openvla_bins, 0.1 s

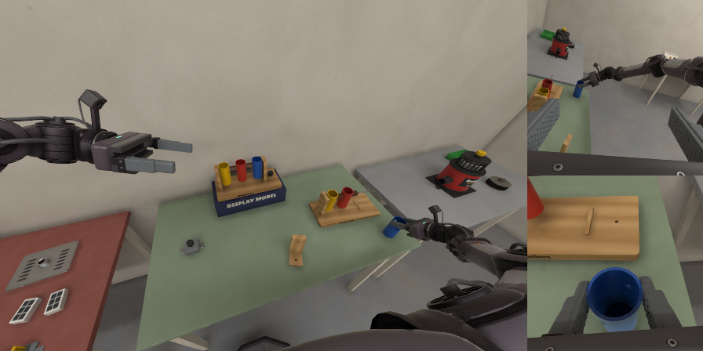R 607 208 800, -25 -1 97, 95 -21 24, 48. L -175 -40 367, 98 11 16, 10 42 -90, 110. Base. Camera 798, 0 -74 -68

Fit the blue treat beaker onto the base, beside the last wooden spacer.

128 128 128 128 128 128 94 128 128 128 128 128 128 255 128 128 128
